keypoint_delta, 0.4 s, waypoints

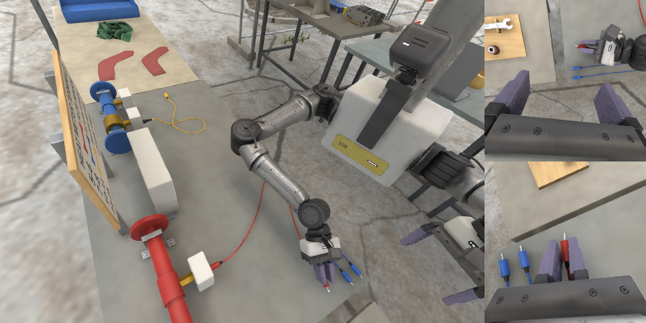R 280 659 170, 20 59 -79, -97 0 -25, 13. L 386 422 129, -38 91 -13, -25 3 97, 94. Base. Camera 710, 6 76 65, 100 -8 0

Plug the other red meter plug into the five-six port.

R459449552445500487469500502 L500500500 B500500500
